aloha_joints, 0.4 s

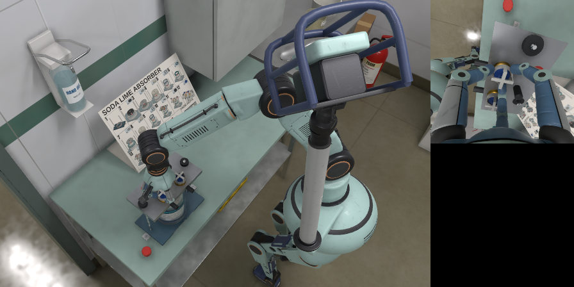R joints -52 24 86 -8 64 71, 322 415 229, 0 0 -100, 96 -27 0, 34, tips 0 -24 147, 21 12 146, -23 13 147. Torso joints 247. Base. Camera -167 767 1283, 37 -47 -80, -78 -62 0
[-0.914, 0.416, 1.507, -0.137, 1.122, 1.239, 0.24, 0.000, -0.024, 0.147, 0.021, 0.012, 0.146, -0.023, 0.013, 0.147, 0.247, 0.000, 0.000, 0.000]

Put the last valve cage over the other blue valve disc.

[-0.914, 0.417, 1.506, -0.137, 1.123, 1.239, 0.32, 0.000, -0.031, 0.147, 0.027, 0.016, 0.146, -0.029, 0.016, 0.147, 0.247, 0.000, 0.000, 0.000]
